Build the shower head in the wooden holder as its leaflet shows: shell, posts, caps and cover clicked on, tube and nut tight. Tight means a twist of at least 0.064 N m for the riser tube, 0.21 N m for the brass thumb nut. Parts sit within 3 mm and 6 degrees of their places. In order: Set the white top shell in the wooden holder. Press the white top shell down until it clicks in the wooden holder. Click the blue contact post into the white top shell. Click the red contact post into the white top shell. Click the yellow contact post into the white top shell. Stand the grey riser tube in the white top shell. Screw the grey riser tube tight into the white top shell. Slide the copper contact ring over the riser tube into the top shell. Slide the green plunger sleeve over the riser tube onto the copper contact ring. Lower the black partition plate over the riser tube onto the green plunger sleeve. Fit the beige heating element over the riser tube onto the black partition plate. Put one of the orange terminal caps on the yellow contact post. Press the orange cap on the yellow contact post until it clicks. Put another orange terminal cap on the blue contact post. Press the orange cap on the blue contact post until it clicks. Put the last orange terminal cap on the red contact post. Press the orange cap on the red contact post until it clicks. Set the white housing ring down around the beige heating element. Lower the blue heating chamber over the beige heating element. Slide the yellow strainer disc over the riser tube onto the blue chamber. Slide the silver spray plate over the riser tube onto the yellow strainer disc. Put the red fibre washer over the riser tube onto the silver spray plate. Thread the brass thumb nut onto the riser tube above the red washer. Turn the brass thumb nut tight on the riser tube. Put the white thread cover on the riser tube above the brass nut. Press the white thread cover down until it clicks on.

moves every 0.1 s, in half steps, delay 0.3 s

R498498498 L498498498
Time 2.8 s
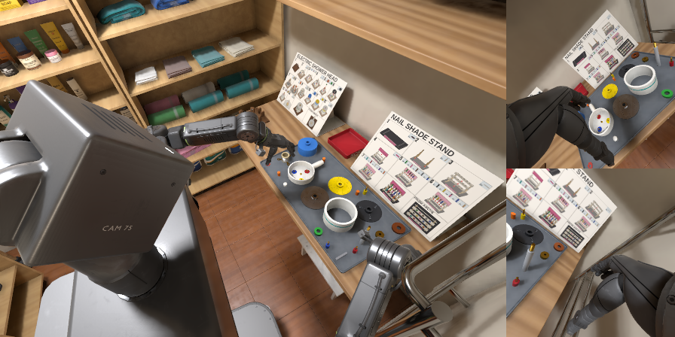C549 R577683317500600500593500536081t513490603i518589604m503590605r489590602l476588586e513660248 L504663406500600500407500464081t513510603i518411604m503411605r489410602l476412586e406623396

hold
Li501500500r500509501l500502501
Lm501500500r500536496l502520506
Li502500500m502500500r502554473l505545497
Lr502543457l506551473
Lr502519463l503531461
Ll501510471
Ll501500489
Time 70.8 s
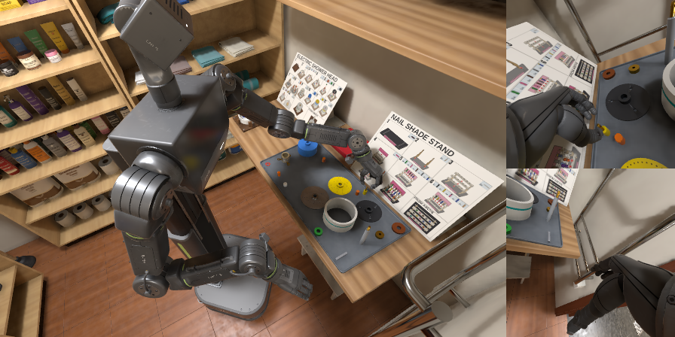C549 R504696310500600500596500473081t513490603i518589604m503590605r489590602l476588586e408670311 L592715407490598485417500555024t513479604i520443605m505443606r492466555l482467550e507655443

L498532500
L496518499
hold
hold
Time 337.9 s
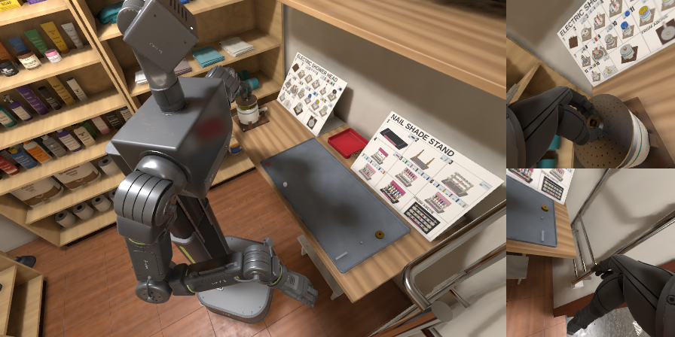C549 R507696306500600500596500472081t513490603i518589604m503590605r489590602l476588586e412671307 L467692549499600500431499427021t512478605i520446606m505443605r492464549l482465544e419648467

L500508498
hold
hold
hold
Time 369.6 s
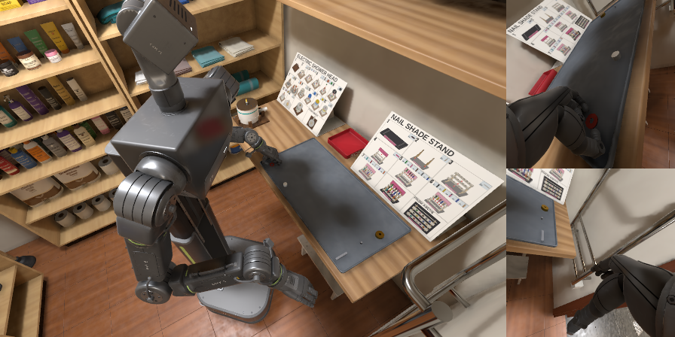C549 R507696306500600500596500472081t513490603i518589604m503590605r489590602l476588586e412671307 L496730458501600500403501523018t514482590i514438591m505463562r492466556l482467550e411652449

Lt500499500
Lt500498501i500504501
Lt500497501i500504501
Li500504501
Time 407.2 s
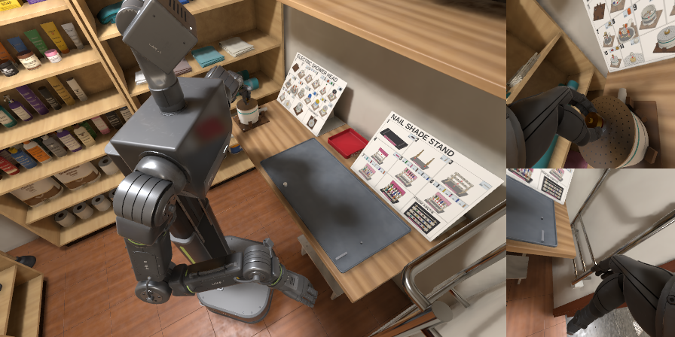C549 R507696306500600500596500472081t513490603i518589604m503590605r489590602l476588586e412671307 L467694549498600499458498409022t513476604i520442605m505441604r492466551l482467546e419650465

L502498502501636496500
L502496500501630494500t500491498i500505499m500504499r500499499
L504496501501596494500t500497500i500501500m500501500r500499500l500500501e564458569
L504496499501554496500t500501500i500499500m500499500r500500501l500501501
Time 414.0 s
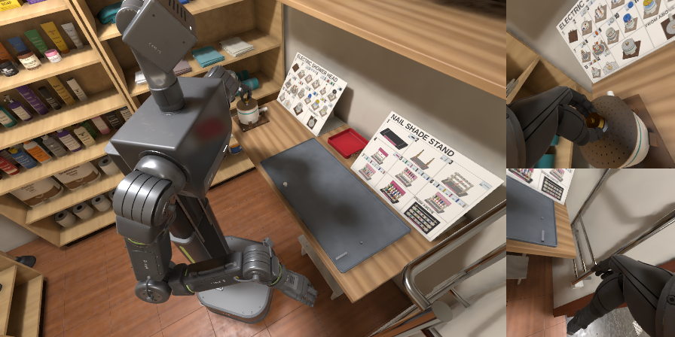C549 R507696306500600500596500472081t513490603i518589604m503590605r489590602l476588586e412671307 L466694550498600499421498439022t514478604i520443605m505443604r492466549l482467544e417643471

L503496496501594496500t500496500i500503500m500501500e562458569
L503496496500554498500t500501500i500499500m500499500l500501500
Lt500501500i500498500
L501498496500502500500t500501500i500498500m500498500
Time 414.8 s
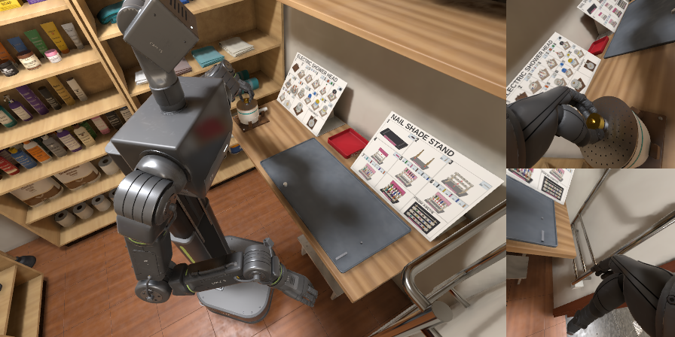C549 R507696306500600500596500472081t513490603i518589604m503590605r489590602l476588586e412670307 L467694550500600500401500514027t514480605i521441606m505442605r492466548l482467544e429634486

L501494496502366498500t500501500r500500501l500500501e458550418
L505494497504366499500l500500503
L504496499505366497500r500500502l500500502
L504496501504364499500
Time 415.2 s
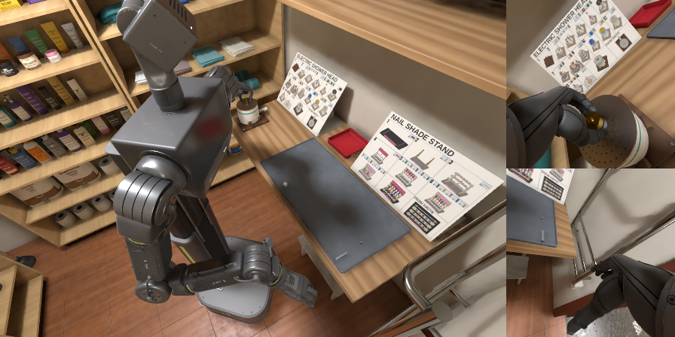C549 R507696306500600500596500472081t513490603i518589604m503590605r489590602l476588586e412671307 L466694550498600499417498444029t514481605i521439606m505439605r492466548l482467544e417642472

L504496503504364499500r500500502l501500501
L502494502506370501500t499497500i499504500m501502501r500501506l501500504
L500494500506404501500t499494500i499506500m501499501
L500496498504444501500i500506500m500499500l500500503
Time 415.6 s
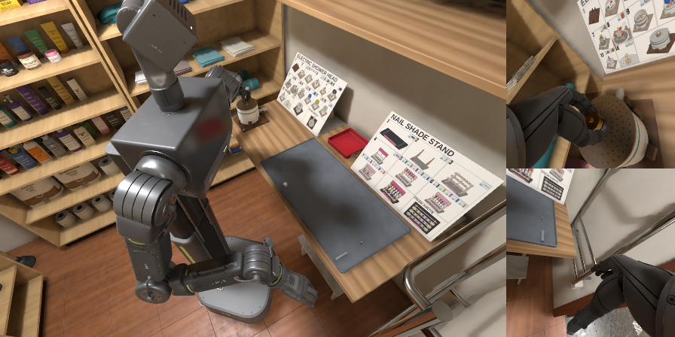C549 R507696306500600500596500472081t513490603i518589604m503590605r489590602l476588586e412670307 L467694550499600498470498405030t513482605i521439606m505440605r492466550l482467546e419649465

L500496498502474500500t500498500i500502500m500501500
Lt502493498i499504499m500505499r499500499
L498498500500494502500t503488497i499506498m500507498r500500497l500500498
L498498500500504502500t502491498i499505499m500504499
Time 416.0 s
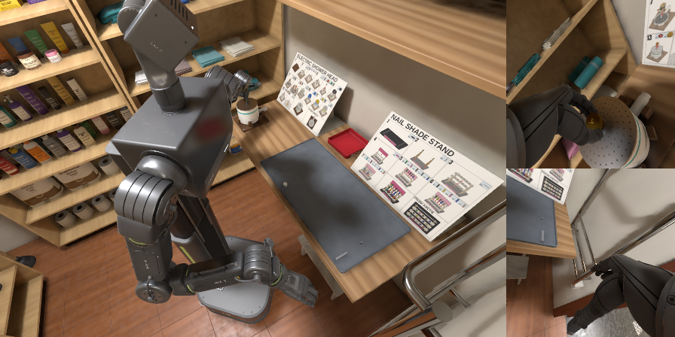C549 R507696306500600500596500472081t513490603i518589604m503590605r489590602l476588586e412670307 L467694550500600500521500402026t512480605i520443606m505440605r492467556l482467550e430658464

L500498498500540500500t502490498i499505499m500504499r500500497e462480500
L498498498500584500500t502489497i499505498l501500498
L498498498500616500500t501487497i499506498r500500498
L498498498500630498500t501486496i499507498m500505498r500500498l501500498
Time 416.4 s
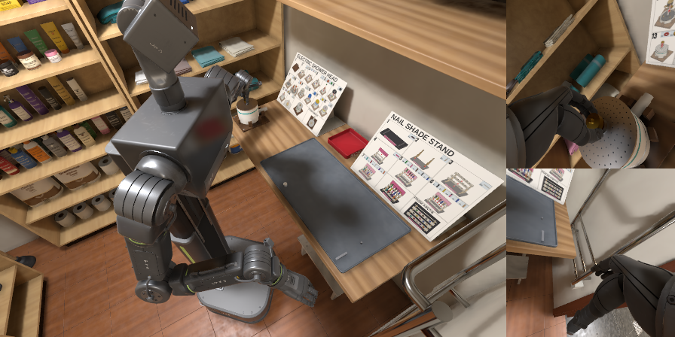C549 R507696306500600500596500472081t513490603i518589604m503590605r489590602l476588586e412670307 L467694550500600500521500402023t513479605i520444606m505442605r492467553l482467548e431658464

L496496499500634498500t501485496i499508498m500506498r500500498l500500498e449434530
L498496500501634496500t501486496r500500498e481448540
L500496502501634496500r500499498l500500498
L500496502501634494500
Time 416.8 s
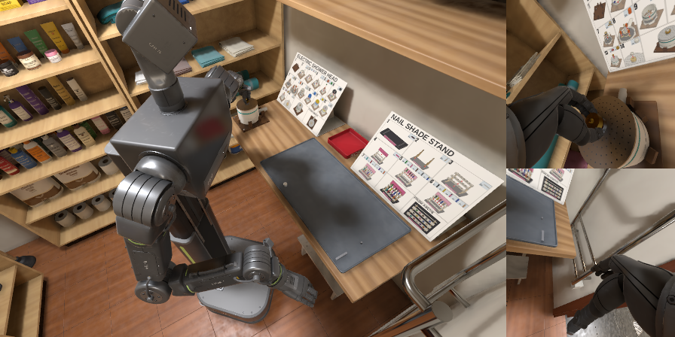C549 R506696306500600500596500472081t513490603i518589604m503590605r489590602l476588586e412671307 L467694550498600499450498414022t513477604i520443605m505442605r492467550l483467546e417646467

L500496500501636494500
L502496500501630494500
L502494500501594494500r499499499l500499499
hold
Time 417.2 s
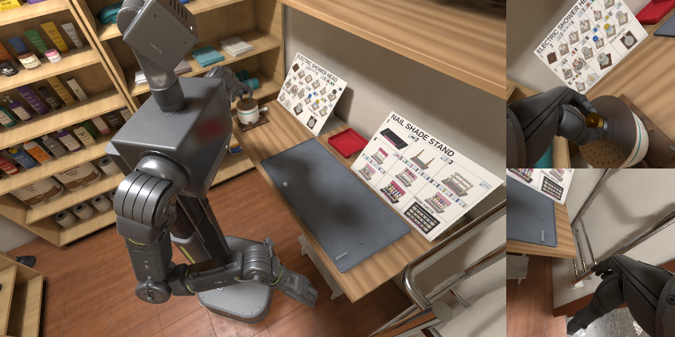C549 R507696306500600500596500472081t513490603i518589604m503590605r489590602l476588586e412671307 L466694550498600499407498464022t514477604i520443605m505442605r492466548l482467544e419641474

L502494498500520498500
hold
Lt498486496r500499499l500499500
Lt498488497i499507498m500505499
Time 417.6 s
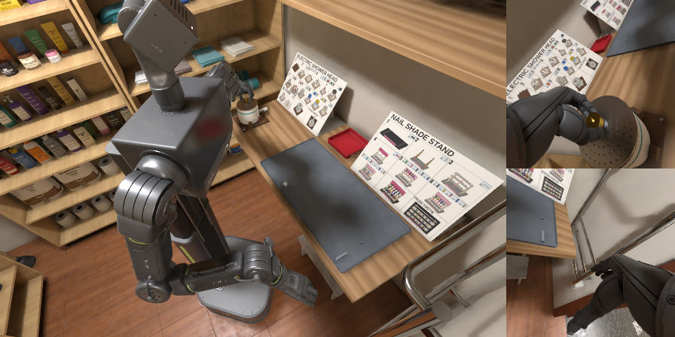C549 R507696306500600500596500472081t513490603i518589604m503590605r489590602l476588586e412671307 L466694550501600500401501513022t515478604i520443605m506443605r491465548l482466543e429636485

Lt499494498i499504499m500502499
L502496498500502500500t501500500i499500500m500500499r500501501l500501500e499490506
L502496498500504500500t501501500i500499500m500499500e501488508
Lt500501500i500498500m500498500e499490506
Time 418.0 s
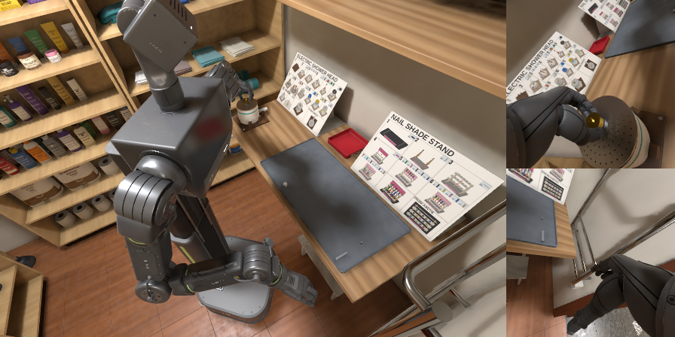C549 R507696306500600500596500472081t513490603i518589604m503590605r489590602l476588586e412671307 L466694550501600500401501514023t514478605i520443605m506442605r491464547l482465543e429635486

L498498498500480500500t500501500i500497500m500497501
L498500498500438502500m500498500
L499500496500400502500i500498500e433548422
L499498496502376500500t499501500l501500501e436556409
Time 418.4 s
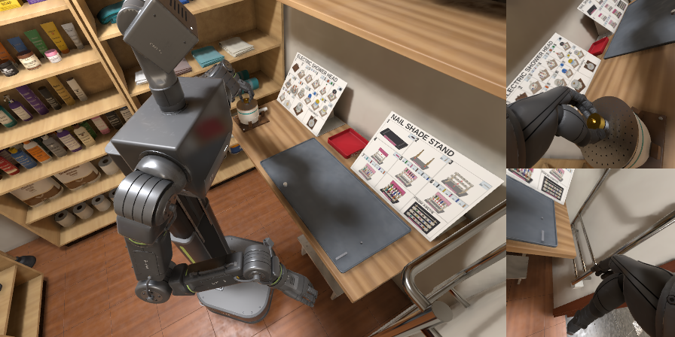C549 R507696306500600500596500472081t513490603i518589604m503590605r489590602l476588586e412671307 L467694550500600500401500513028t515481605i520441605m506441605r491465548l481466543e429634486

L501496496502366498500r500500502l501501503
L502496498504364499500t498501500r500499504e468548424
L504496499505366497500t499500500
L504496499505366497500r500500502l500500501
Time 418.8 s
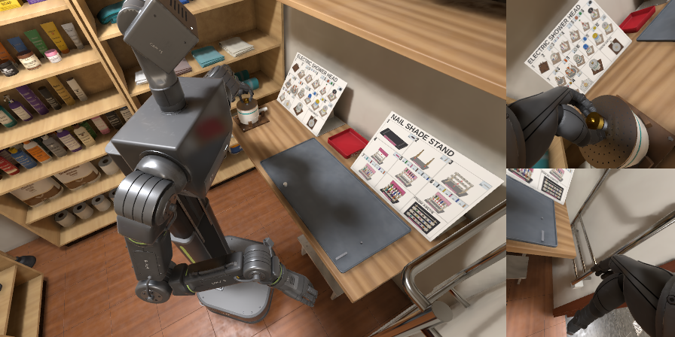C549 R507696306500600500596500472081t513490603i518589604m503590605r489590602l476588586e412671307 L466694550498600499408498461030t514482605i520439606m506439605r491465548l482466544e420639477

L504496499504364499500r500500501l500500501
L502496500504364501500l500500501
L500496500504384501500t499494500i500506500m500505500r500501504l500500504e574550496
L500496500504424503500
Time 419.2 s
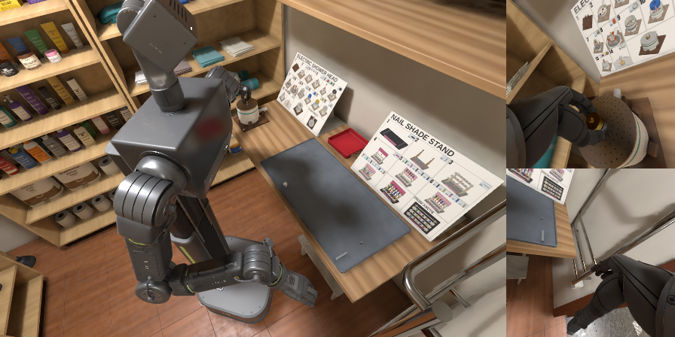C549 R507696306500600500596500472081t513490603i518589604m503590605r489590602l476588586e412671307 L467694550500600498470498405030t513482605i520439606m506439605r492465552l482467546e420651465

L500496500504462503500t499494500i500506500m500505500
L498498500502484502500t501497499i500502499m500502499
Lt502490497i499504498m499504498r500500499l501500499
L498498498500496500500t503484495i499506498m499506497r500500497l501500498
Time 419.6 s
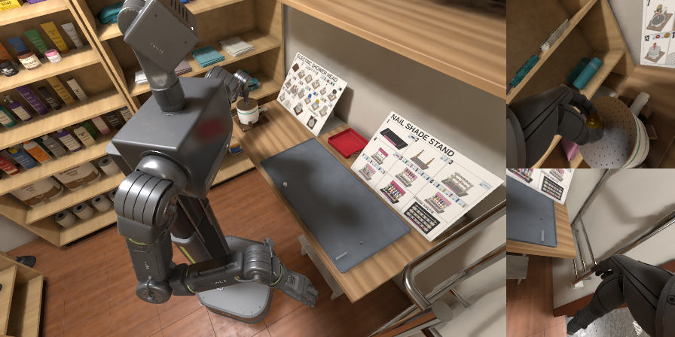C549 R507696306500600500596500472081t513490603i518589604m503590605r489590602l476588586e412671307 L467694550500600500519500402024t512479605i520443606m506442606r492466555l482467550e428657464

L498498498500520500500t503483495i499507498m499507497
L498498498500564500500m500507498l501500498
L498498498500602500500t502485496r500500498l501500498
L498496498500624500500t500485496r500500498
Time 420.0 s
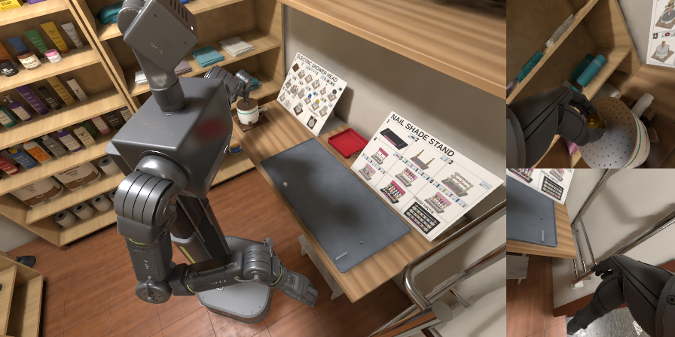C549 R507696306500600500596500472081t513490603i518589604m503590605r489590602l476588586e412671307 L467694550500600500521500402022t513478604i520444605m505442605r492466553l482467549e430657464

L496496499500632498500r500500498l500500498e439434525
L496496499500634498500e466442535
L498496500501634496500r500500498l500500498
L500496500501634496500
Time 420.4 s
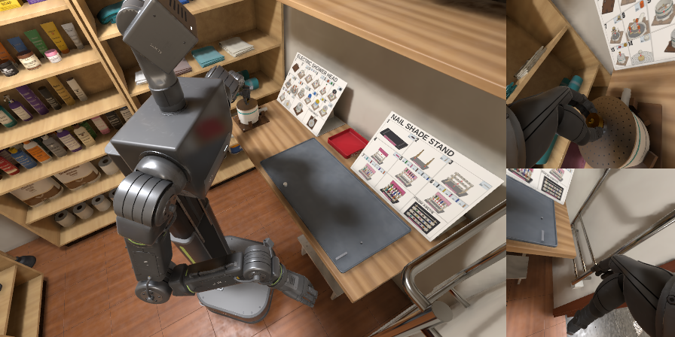C549 R507696306500600500596500472081t513490603i518589604m503590605r489590602l476588586e412671307 L467694550498600499468499405021t514477604i520444605m505443605r492466552l483467547e420651465

L500496500501636496500
L500496500501638496500t499486496i499508498r500499498l500499499
L502496500501614494500t499493498i499504499m500504499r500500499l500500499
L502496500501574494500t500501500i499500500m500501500r500500501l500500501e554464557
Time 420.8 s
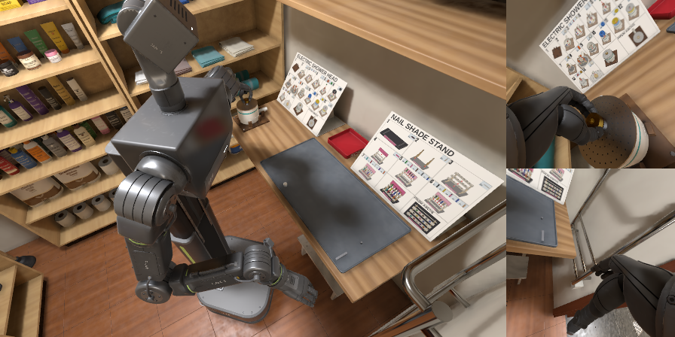C549 R507696306500600500596500472081t513490603i518589604m503590605r489590602l476588586e412671307 L466694550498600499407498464021t514477604i520443605m505442605r492466550l482467545e419640476

L502496498500538498500i500499500m500499500
L500496498500516500500t499501500i500498500m500498500r500500501l500500501
L500496498500484500500t499501500i500498500m500497500
L500498498500438500500t499501500i500498500m500497500
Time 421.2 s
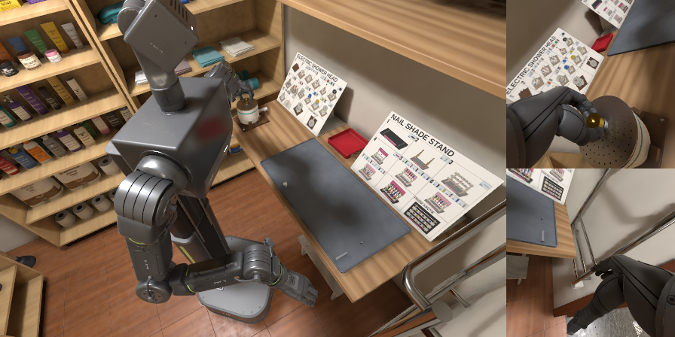C549 R507696306500600500596500472081t513490603i518589604m503590605r489590602l476588586e412671307 L467694550500600500401500512024t515479605i520443605m505442605r492466549l482467545e428636485

L501498496500398500500t499501500i500499500m500499500e431546422
L501498496500376500500e437556411
L501496496502368498500
L502496498502366498500t499501500r500500502l500500501e467546426
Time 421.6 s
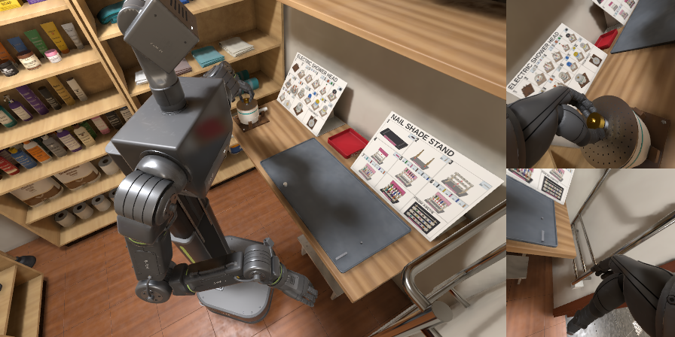C549 R507696306500600500596500472081t513490603i518589604m503590605r489590602l476588586e412671307 L467694550499600500400499497028t514480605i520440605m505439605r492466550l482467545e426635484

L504496499505366497500
L504496499505364497500l500500501
L502496500504364499500t500501500r500500502l500500501
L502496500504362501500l500500501
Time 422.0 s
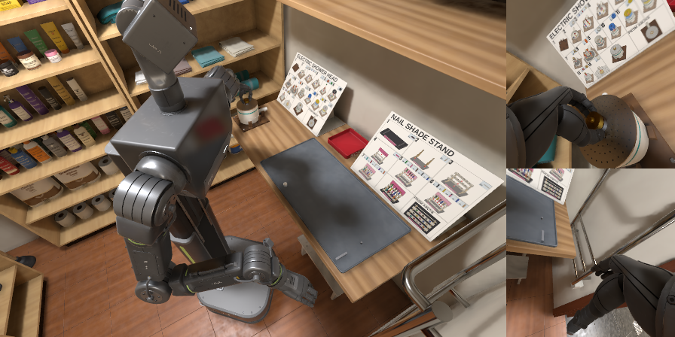C549 R507696306500600500596500472081t513490603i518589604m503590605r489590602l476588586e412671307 L466694550498600498436498423029t514481605i520440605m505439605r492466551l482467546e417645468

L500496500504384501500t499495500i500505500m500505500r500500503l501500504e576550496
L500496500504424501500
L500496500504462503500t499495500i500505500m500505500
L498498498502484502500t501497499i499501499m500502499
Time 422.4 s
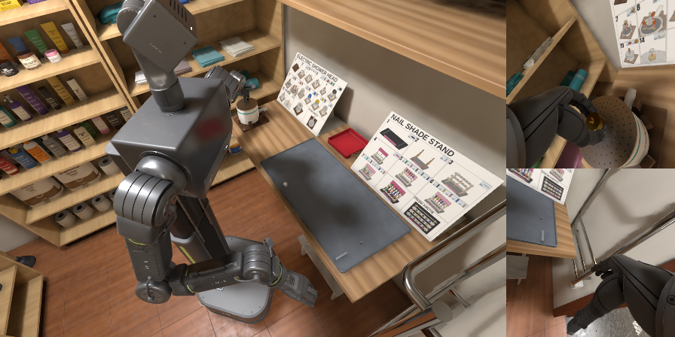C549 R507696306500600500596500472081t513490603i518589604m503590605r489590602l476588586e412671307 L467694550500600499499499400029t513482605i520440605m505440605r492466553l482467547e423654464

Lt502490497i499503499m500504498r500500499l500500499
L498498498500496500500t503485495i499506498m500506497r500500497l500500498
L500498498500520500500t502484495i499507498m500507497
L500498498500564500500t502490498i499505499m500505499l500500498
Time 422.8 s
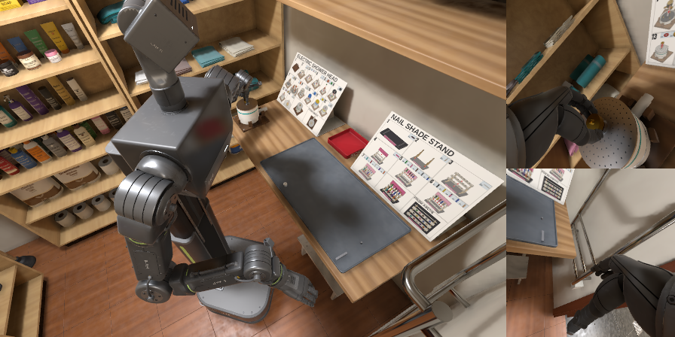C549 R507696306500600500596500472081t513490603i518589604m503590605r489590602l476588586e412670307 L467694550500600500523500403025t512479605i520443605m505442606r492466555l483467550e430658464

L498498498500602500500r500500498l500500498
L498496498500624500500t501489498i499505499r500500498
L496496499500632498500t500488497i499505499m500506498r500500498l500500498e437432524
L496496499500634498500t499487496i499506498m500507497r500500498e466442537
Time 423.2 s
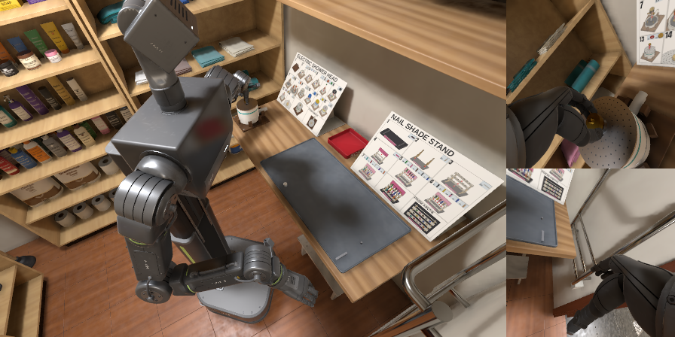C549 R507696306500600500596500472081t513490603i518589604m503590605r489590602l476588586e412670307 L467694550499600500495500400022t514478604i520444605m505442605r492466552l482467547e424654464

L498496502501634496500t499487496i499507498r500500498l500499498
L500496502501634496500
L500496500501636496500r499499498l500499498
L500496500501636496500
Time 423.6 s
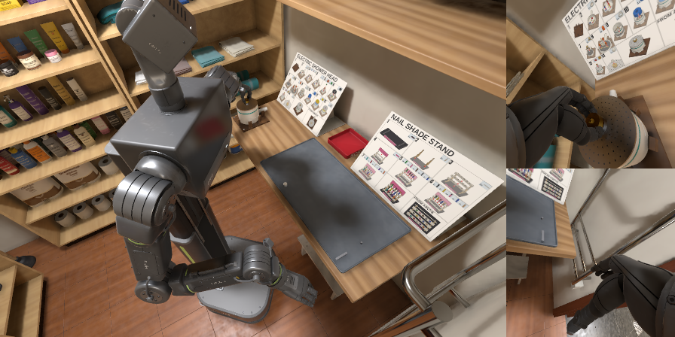C549 R507696306500600500596500472081t513490603i518589604m503590605r489590602l476588586e412671307 L467694550498600499434498425022t515477604i520443605m505442605r492466550l482467545e417646467

L502494500501614494500
L502494500501572496500
Lt497487497r500499499l500499499
hold
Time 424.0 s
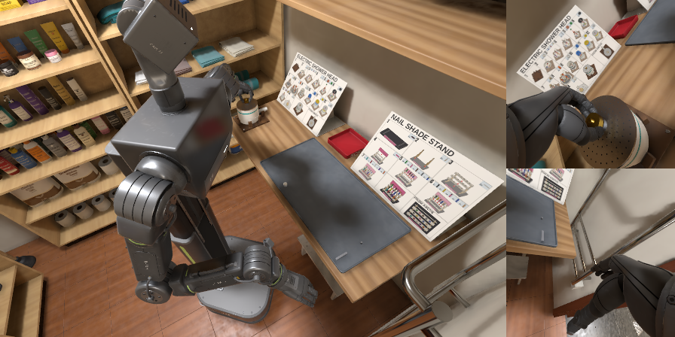C549 R507696306500600500596500472081t513490603i518589604m503590605r489590602l476588586e412671307 L466694550499600500400499492022t515477604i520443605m505442605r491466548l482465543e423639479

hold
hold
L502496498500502500500t497490497i499505499m500506498r500499500e501490506
L502496498500504500500t499497499i500502499m500502499e501488508
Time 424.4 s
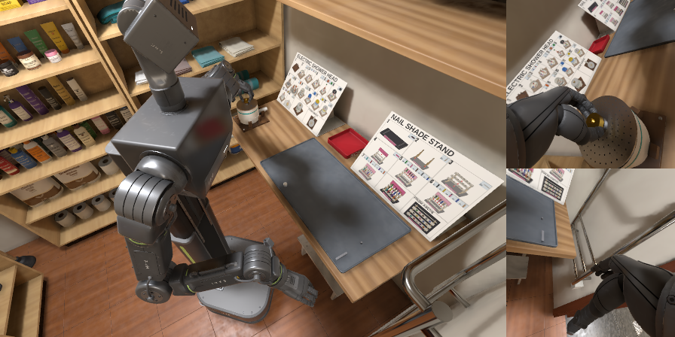C549 R507696306500600500596500472081t513490603i518589604m503590605r489590602l476588586e412671307 L466694550500600500401500514022t515477605i520443605m506442605r491465547l482464543e429635486

Lt500501500i500499500m500499500r500501500
L500496498500498498500t500501500i500498500m500498500r500501500
L500498498500460500500t500501500i500498500m500498500
L500500498500418500500t499502500i500498500m500497500e439534438
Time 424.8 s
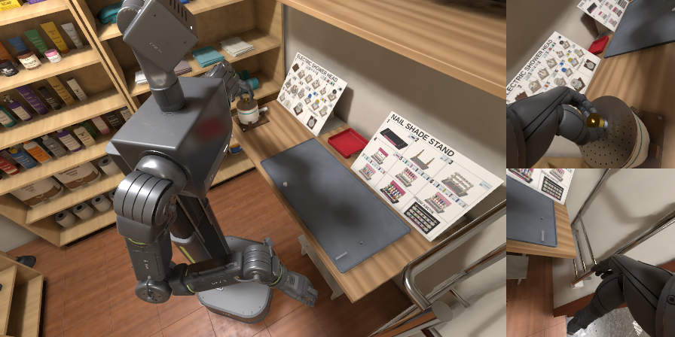C549 R507696306500600500596500472081t513490603i518589604m503590605r489590602l476588586e412671307 L467694550500600500401500516024t515478605i520443605m506442605r492464547l482464543e429634486

L501498496500384500500i500498500m500499500e433554414
L499496496502370498500
L501496496502366498500t499501500i500501500r500500501l500501501e456550418
L503496496505366497500i500501500r500501505l501502504
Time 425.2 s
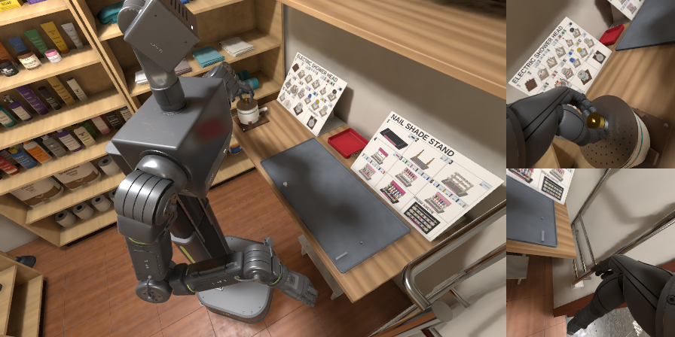C549 R507696306500600500596500472081t513490603i518589604m503590605r489590602l476588586e412671307 L467694550499600500401498488028t515480605i520440605m506439605r492465547l482464542e425636483

L504496499505366497500
L504496501504366499500
L502496500504364499500l500500501
L500496500504370501500t499496500i500502500m500503500r500500504l500501504
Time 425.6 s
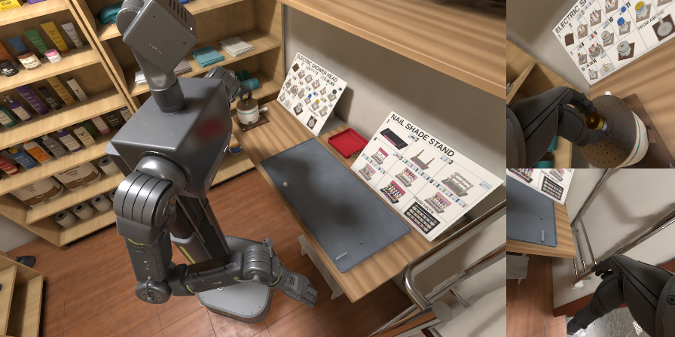C549 R507696306500600500596500472081t513490603i518589604m503590605r489590602l476588586e412671307 L466694550498600499437498423030t514481605i520440605m506439605r492466550l482466545e417644469

L500496500504404501500t499494500i500504500m500505500e565540498
L500496500502444502500
Lt500498499i499500500m500501500
L498500498500490502500t502492498i499501500m500502499l500500499
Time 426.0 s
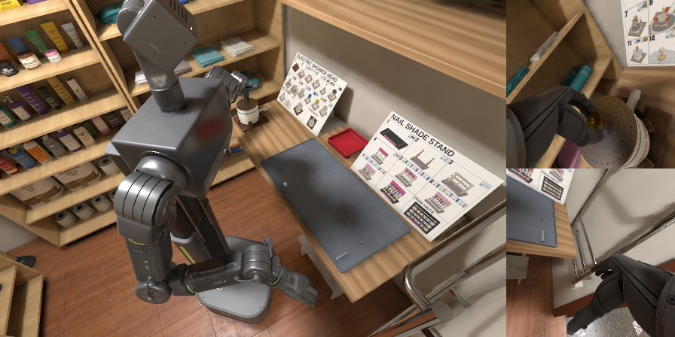C549 R507696306500600500596500472081t513490603i518589604m503590605r489590602l476588586e412671307 L467694550501600500513500401026t513479605i520441605m506441605r492466554l482467549e428657464

Lt503486496i499504499m499505498r500500498l501500498
L500498498500504500500t503483495i499507498m499506497
L500498498500540500500r500500497l501500498
L500498500500584500500i499507498m500506498l501500498
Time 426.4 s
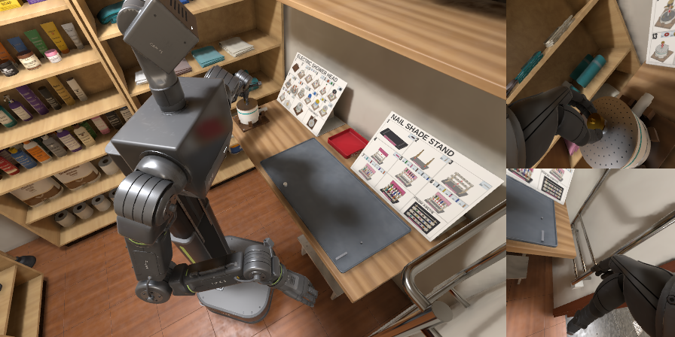C549 R507696306500600500596500472081t513490603i518589604m503590605r489590602l476588586e412671307 L467694550500600500523500403024t512479605i520442605m506442605r492466555l482467550e430658464

L500498500500616500500r500500498l500500498
L500498500500630498500r500500498l500500498e424426522
L500498500500632498500r500500498l500500498e453438531
L500498500500634498500
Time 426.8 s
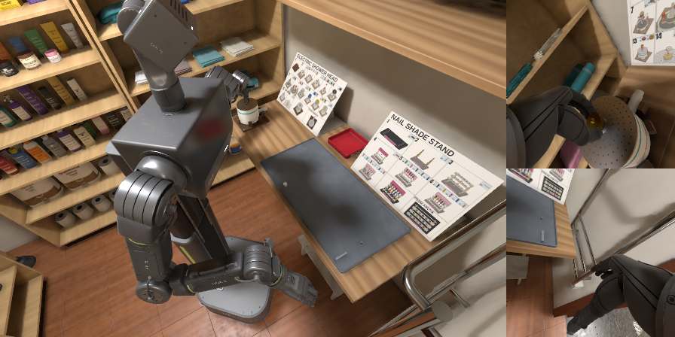C549 R507696306500600500596500472081t513490603i518589604m503590605r489590602l476588586e412671307 L467694550499600499486499401022t512477604i519442605m505443604r492466552l483467547e422653464

L500498500501634496500i499508498r500500498l500499498e511458555
L502496498501634496500
L502496498501636496500
L502496498501630496500t501486496r500499499l500499499
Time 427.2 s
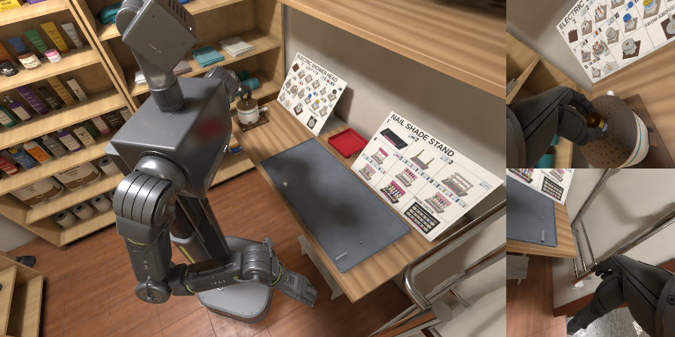C549 R507696306500600500596500472081t513490603i518589604m503590605r489590602l476588586e412671307 L466694550498600499427498432022t513477604i519442605m505443605r492467550l483467545e416645469

L503496496501592496500
L503494496501550496500
hold
Lt501485496r499499499l500499500
